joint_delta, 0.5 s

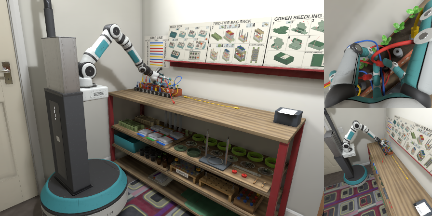R joints -2 35 102 -131 19 -37, 805 -21 890, 81 -22 -54, -52 15 -84, 17, tips 0 -15 133, 114 -37 128, 12 15 136, -12 10 134, -116 -38 126. Torso joints 563. Base. Camera -623 -1312 1173, 71 65 -27, 68 -74 2

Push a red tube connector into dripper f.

R500497503499499498527t500488500i499501501m502516496r499521499l501502502 B500500500
